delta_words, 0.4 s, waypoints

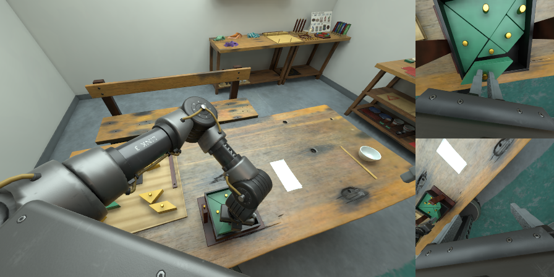R 548 339 162, 0 100 0, 96 0 -28, 110. L 98 658 155, 0 100 1, 99 0 -13, 13. Base. Head 16 48. Camera 1549, 0 74 67, 100 0 0

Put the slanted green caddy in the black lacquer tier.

R right 0 L down 27 ccw 1 close 13 B500500500
